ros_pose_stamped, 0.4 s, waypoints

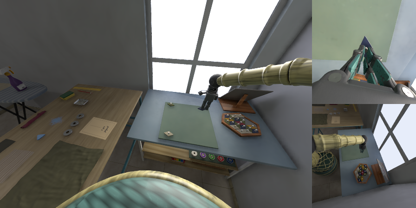R 838 -40 99, 0 1 -100, 100 3 0, 9. Camera 125 36 669, 67 33 -67, 45 -89 0
pose: {position: {x: 0.8385, y: -0.0405, z: 0.0991}, orientation: {x: -0.697, y: -0.717, z: -0.003, w: 0.002}}
gripper: {position: 0.0089}

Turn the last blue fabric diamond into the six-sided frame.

pose: {position: {x: 0.8663, y: -0.1797, z: 0.0981}, orientation: {x: -0.608, y: -0.794, z: -0.004, w: 0.001}}
gripper: {position: 0.0000}
